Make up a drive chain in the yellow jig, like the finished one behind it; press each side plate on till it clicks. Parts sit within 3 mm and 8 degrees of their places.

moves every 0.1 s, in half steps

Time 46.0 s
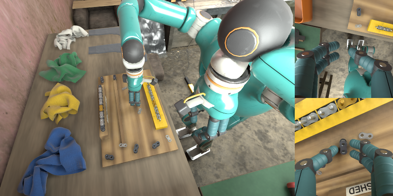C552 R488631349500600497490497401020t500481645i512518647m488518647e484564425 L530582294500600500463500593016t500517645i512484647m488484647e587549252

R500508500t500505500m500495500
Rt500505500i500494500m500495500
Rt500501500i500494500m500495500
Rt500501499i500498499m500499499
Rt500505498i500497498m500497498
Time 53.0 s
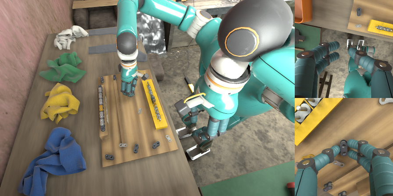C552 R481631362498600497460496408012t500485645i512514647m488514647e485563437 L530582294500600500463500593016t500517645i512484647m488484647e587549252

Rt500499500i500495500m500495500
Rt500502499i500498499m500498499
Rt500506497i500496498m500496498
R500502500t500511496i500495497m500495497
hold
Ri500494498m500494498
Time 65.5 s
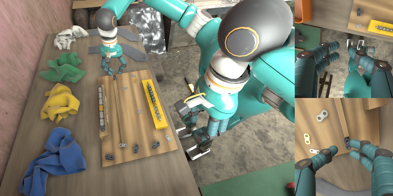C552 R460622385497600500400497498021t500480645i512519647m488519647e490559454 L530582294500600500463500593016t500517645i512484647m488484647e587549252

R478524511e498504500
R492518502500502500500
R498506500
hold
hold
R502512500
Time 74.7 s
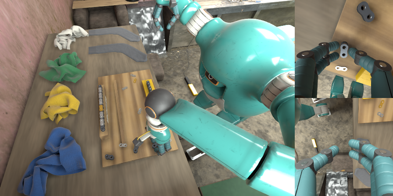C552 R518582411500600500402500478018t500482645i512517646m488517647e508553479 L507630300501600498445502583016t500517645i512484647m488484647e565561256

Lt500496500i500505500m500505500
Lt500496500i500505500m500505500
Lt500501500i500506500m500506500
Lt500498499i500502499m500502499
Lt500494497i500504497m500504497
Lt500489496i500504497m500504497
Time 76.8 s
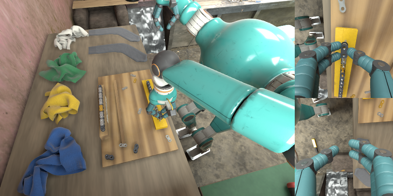C552 R518582411500600500402500478018t500482645i512517646m488517647e508553478 L512621326501600501403502475010t500514645i512488646m488488646e558549268

hold
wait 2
L498502498
L498506498
L498510498
L500510500
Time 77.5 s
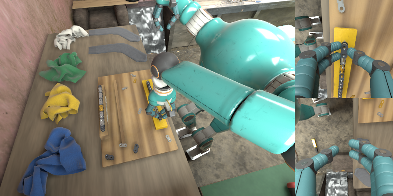C552 R518582411500600500402500478018t500482645i512517646m488517647e508553479 L511622325501600501403502475010t500514645i512488646m488488646e557549268

L500510500
L500508500
L500508500
L500508500
L500508500
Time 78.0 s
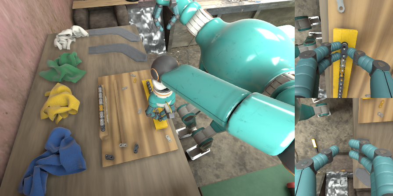C552 R518582411500600500402500478018t500482645i512517646m488517647e508553479 L511624325501600501403502475010t500514645i512488646m488488646e557550268

L500508500
L500510500
Lt500496499i500503499m500503499
Lt500499500i500501500m500500501
Lt500502500i500498500m500498500
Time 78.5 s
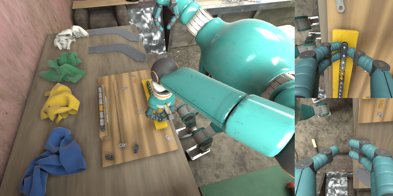C552 R518582411500600500402500478018t500482645i512517646m488517647e508553479 L511626325501600501403502475010t500515645i512488646m488488647e556551268

Lt500503500i500497500m500497500
hold
hold
Li500498500m500498500
Li500498500
L500502500
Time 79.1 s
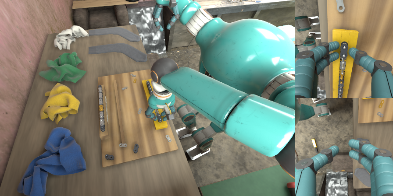C552 R518582411500600500402500478018t500482645i512517646m488517647e508553479 L511626325501600501403502475017t500518645i512484647m488484647e556551268

Lm500499500
hold
hold
L498484498500502500500
L494468492500504500500
L481466475500510500500
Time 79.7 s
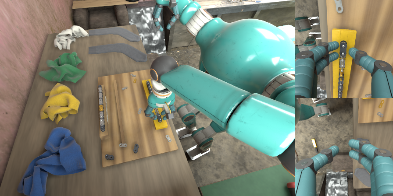C552 R518582411500600500402500478018t500482645i512517646m488517647e508553479 L511623324501600501403502477018t500518645i512483647m488483647e557550267

L464474454500520500500t500502500i500498500m500499500
L445486428500532500500e505512488
L434496413500538498500i500499500
L432506411500538498500m500499500
L439512421500536500500
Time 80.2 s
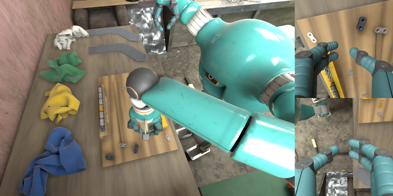C552 R518582411499600500402499478018t500482645i512517646m488517647e508553479 L498619308503600501400503501021t500520645i512481647m488482647e557555264

L455520442498528502500
L472524465498518502500
L487516485
hold
hold
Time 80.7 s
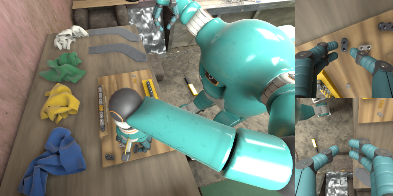C552 R518582411499600500402499478018t500482645i512517646m488517647e507553478 L489624296502600500402502519021t500520645i512481647m488481647e555559264

hold
hold
L500514500500502500500
L500526500
L500530500
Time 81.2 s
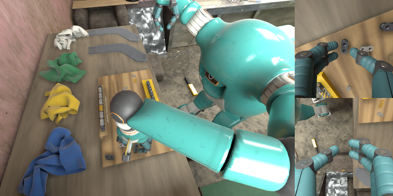C552 R518582411499600500402499478018t500482645i512517646m488517647e507553478 L489626296502600500402502520021t500520645i512481647m488481647e555561263

L500524500t500496500i500504500m500505500
L500516500t500495500i500505500m500506500
Li500505500
L500502500t500495500i500505500m500506500
Lt500495500i500505500m500506500
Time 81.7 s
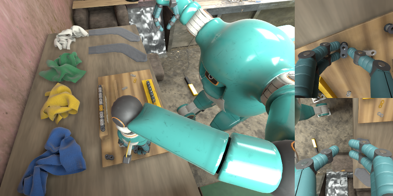C552 R518582411500600500402500478018t500482645i512517646m488517647e507553478 L489630296502600500402502520012t500515646i512486647m488487647e554562263

Lt500499500i500501500m500502500
Lt500497498i500503498m500503498
Lt500493497i500505498m500505497
Lt500491496i500507497m500507497
hold
Lt500491497
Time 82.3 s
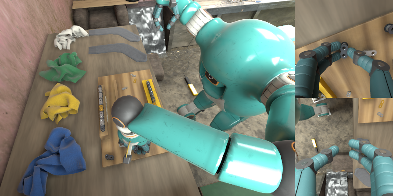C552 R518582411500600500402500478018t500482645i512517646m488517647e507553478 L489630296502600500402502520010t500514645i512488646m488488647e554562263

hold
L502494506m500507497
L509476518500494500500
L522458539500488500500
L537448566500480498500e507458516
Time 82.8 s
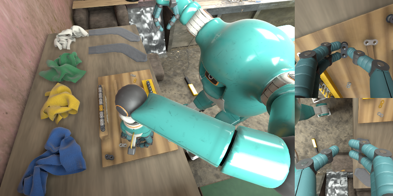C552 R518582411500600500402500478018t500482645i512517646m488517647e507553478 L493624302502600501401502513009t500514646i512488646m488488646e555560264

L550450590500472498500e503452524
L557472606500466498500e495462528
L559492606500466498500e489470530
L552500592500470498500e485474533
L539502570500476498500
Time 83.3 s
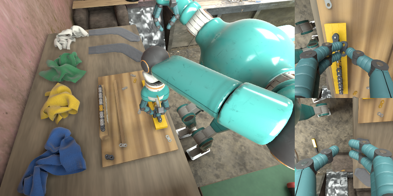C552 R518582411500600500402500478018t500482645i512517646m488517647e508553478 L507619329503600501401503485007t500513645i512490646m488488646e554549271

L524510543502486498500t500494497i500504499m500507498
L511514520502494498500t500495498i500503499m500506498
L502508506
Lm500508497
Li500504498m500506498
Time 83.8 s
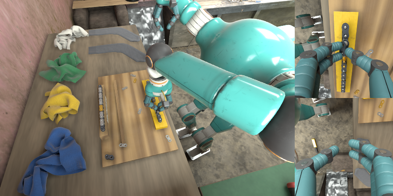C552 R518582411499600500402499478018t500482645i512517646m488517647e508553479 L510620333504600501402504480004t500511644i512490646m488490646e552548274

Lt500498500i500504499m500502500
hold
L498500500498496496500t500498499
L496500502496492490500m500503499
L492500504491486482500
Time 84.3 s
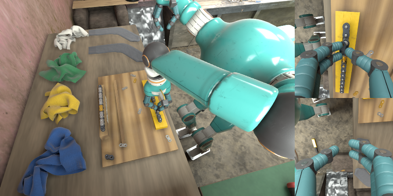C552 R518582411499600500402500478018t500482645i512517646m488517647e508553479 L509620333508600500403507477004t500511644i512490646m488490646e550548276

L492502504491482480500t500497499i500505498m500504499
L494504502493488486500t500496499
L498506500498494492500t500495499i500506498m500504499
Lt500494498m500505498
Li500507498m500506498
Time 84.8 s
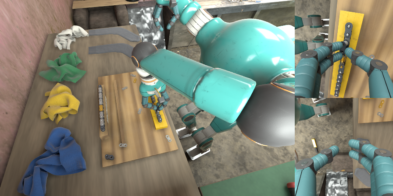C552 R518582411499600500402499478018t500482645i512517646m488517647e508553479 L509621334519598497407517468003t500510645i512490646m488491647e546550281

Li500508497
hold
hold
L498500498500500498500
L498500498506502492500
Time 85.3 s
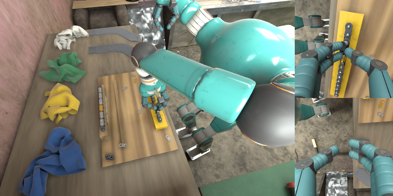C552 R518582411499600500402499478018t500482645i512517646m488517647e508553479 L508621334520598497407518468003t500510644i512490646m488491647e546550281

L496502498511502485500
L494502496517502479500
L494502494519502473500
L494504494519502471500
L492504494519504473500
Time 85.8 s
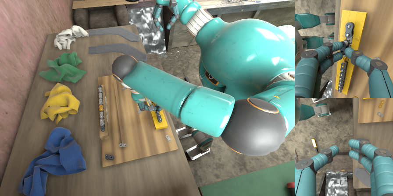C552 R518582411499600500402499478018t500482645i512517646m488517647e508553479 L507621333542590512413543475003t500510644i512490646m488491647e542558280

L492504496519504473500
L494504496517502475500
L496504496513502481500
L498502496509502488500
hold
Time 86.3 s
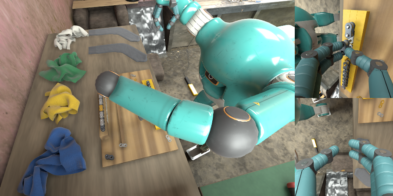C552 R518582411499600500402499478018t500482645i512517646m488517647e508553479 L507622332557579522422561483002t500510644i512490646m488491647e537566282

hold
hold
L500502500496500502500t500496498i500509496m500506497
L500504502494500504500
L500506502
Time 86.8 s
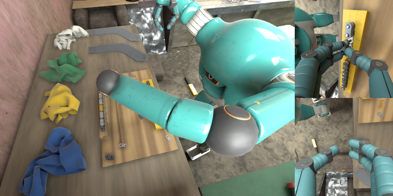C552 R518582411499600500402499478018t500482645i512517646m488517647e508553479 L507622333556581520421559482003t500511644i512491646m488491647e537566282

L500510500498500502500
L500508500
L500506498
L500506498
L500506500i500507497m500504499
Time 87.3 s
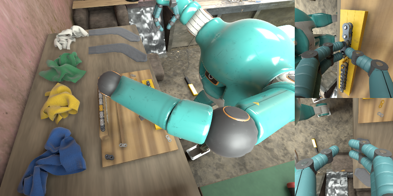C552 R518582411499600500402500478018t500482645i512517646m488517647e508553479 L507624333555581520421558482003t500511645i512491646m488491646e537567282

L500504500t500498500i500503499m500502500
Lt500501500i500499500m500499500
Lt500502500i500498500m500498500
Lt500503500i500497500m500496500
Lt500504500i500496500m500496500
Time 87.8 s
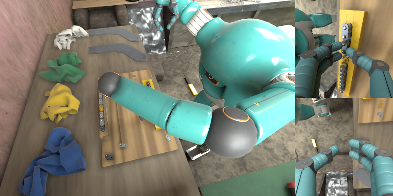C552 R518582411500600500402500478018t500482645i512517646m488517647e508553479 L507624333555581520421558482008t500514645i512489646m488489647e537567282

Lt500503500i500495500m500495500
hold
Lt500501500m500497500
hold
hold
L489492488498492504500
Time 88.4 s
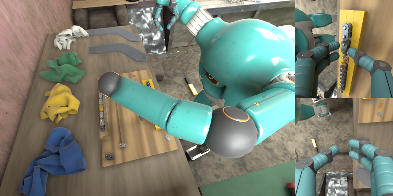C552 R518582411500600500402500478018t500482645i512517646m488517647e508553479 L507624333555581520421558482015t500516645i512485646m488484647e537567282

L477486473496480510500e517480483
L458488448491462518500t500501501
L439496429485444523500t500503501i500497501m500497500
L426498415479434527500
L420500409475430527500i500497500
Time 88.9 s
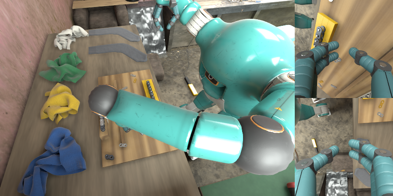C552 R518582411500600500402500478018t500482645i512517646m488517647e508553478 L491622315526593527430538439019t500519646i512482647m488482647e544562274

L418498409471426523500
L418500411469426519500
L422500415467432515500e489484522
L429502425468440509500e480490537
L448508446476456505500
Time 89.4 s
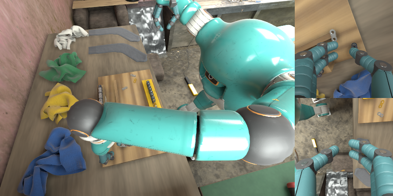C552 R518582411499600500402499478018t500482645i512517646m488517647e508553478 L470622292501600508478508403021t500519646i512481646m488481647e544558277

L467514469484472503500
L485512485
hold
R500500500 L500500500500500500500
hold
hold
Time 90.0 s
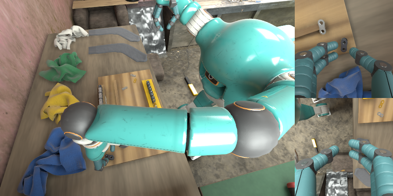C552 R518582411500600500402500478018t500482645i512517646m488517647e507553478 L467624289500600503487503401021t500519646i512481646m488481647e541560280

hold
hold
L500514500
L500526500
L500528500
L500522500t500495500i500504500m500505500
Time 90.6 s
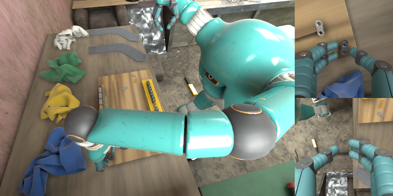C552 R518582411500600500402500478018t500482645i512517646m488517647e507553478 L467628289500600503486503401021t500519646i512481646m488481647e541562279

L500514500t500494500
L500508498t500494500i500505500m500506500
Lt500494500i500505500m500506500
Lt500499499i500505500m500501499
Lt500496498i500501499m500503498
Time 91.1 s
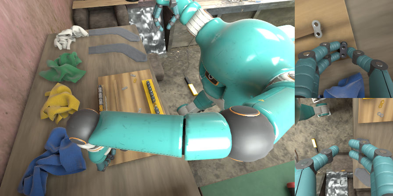C552 R518582411499600500402499478018t500482645i512517646m488517647e507553478 L467630289500600503486503401011t500514647i512486647m488486647e540562279

Lt500493496i500503498m500505497
Lt500489496i500505498m500507498
Lt500490496i500506498
L502498504t500491497m500507498
L511482514500508500500t500492497
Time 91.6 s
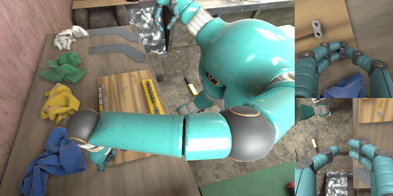C552 R518582411500600500402500478018t500482645i512517646m488517647e507553478 L467630289500600503486503401009t500512645i512485646m488486647e540562279

L521464527500520500500
L540448552500538500500
L559446576500552500500
L572464591500562500500
L576486597500568498500
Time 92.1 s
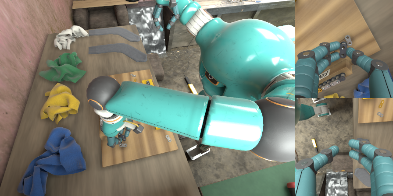C552 R518582411500600500402500478018t500482645i512517646m488517647e507553479 L477620302501600502456502410009t500512645i512486646m488486647e548552276

L578498601500570498500e516474501
L578500601502568498500e510476508
L578500601502568498500e503482514
L576500597500566498500e495486520
L563500579500556498500e493488520
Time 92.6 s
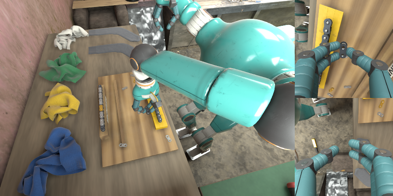C552 R518582411500600500402500478018t500482645i512517646m488517647e507554478 L501619332502600500408502461009t500512645i512486646m488486647e550546279

L547500558502542498500
L525508533502522498500
L511514514502508500500
L504512504
hold
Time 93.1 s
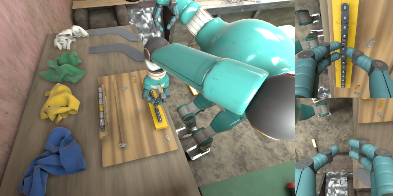C552 R518582411500600500402500478018t500482645i512517646m488517647e507553478 L508621341503600500402503481009t500512645i512486646m488486647e548546281

hold
L498500500500500498500
L496502500500502496500
L496504500500502496500
L498508500
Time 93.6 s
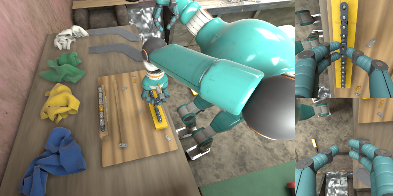C552 R518582411500600500402500478018t500482645i512517646m488517647e508553479 L507622341505600500402505481009t500512645i512486646m488486647e547546282

L500510498
L502510498
L500508500
L500508500
L500508500
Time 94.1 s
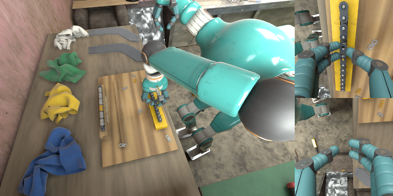C552 R518582411500600500402500478018t500482645i512517646m488517647e508553479 L507624341505600500402505481009t500512645i512486646m488486647e546547282

L500508500
L500508500
L500508500t500493497i500507497m500508497
L500508500t500494498i500505498m500506498
Lt500498499i500502499m500502499
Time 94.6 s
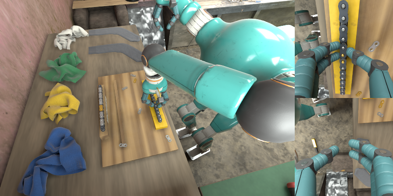C552 R518582411500600500402500478018t500482645i512517646m488517647e508553479 L507626341505600500402505481009t500513645i512486646m488486647e546549282

L500502500t500501500i500499500m500499500
Lt500502500i500497500m500497500
Lt500503500i500496500m500496500
hold
Li500499500m500498500
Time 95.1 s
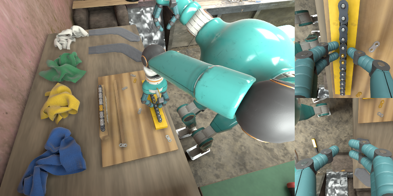C552 R518582411500600500402500478018t500482645i512517646m488517647e508553479 L507627341505600500402505481017t500516646i512482646m488482647e546549282

Li500501500
Lt500501500
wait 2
L502482496
L505468486500496502500
L514470459500490504500t500501500m500501500
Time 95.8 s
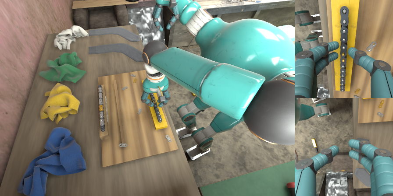C552 R518582411500600500402500478018t500482645i512517646m488517647e508553479 L507623339504600500402504480017t500517646i512483646m488482647e548547280

L527482433498484504500t500497500i500503500m500505500
L536492402498476508500t500497499i500501500m500503499
L541498388498472510500t500494498i500504499m500505498e586524406
L539502394496474508500t500499500i500499500m500501500e582534416
L532506413496478506500t500498499i500502499m500502499e572524441
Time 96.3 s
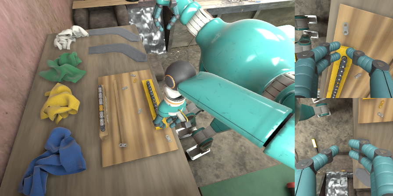C552 R518582411500600500402500478018t500482645i512517646m488517647e508554479 L518621312497600499409497458010t500513645i512485646m488486646e567550260

L520512447498486502500t500501501i500502501m500501501
L509518476498492500500t500499500i500501500m500501500
L504516492t500496499i500503499m500502499
L502506498500500500500t500500501i500501500m500500501
Lt500498499i500502499m500502499
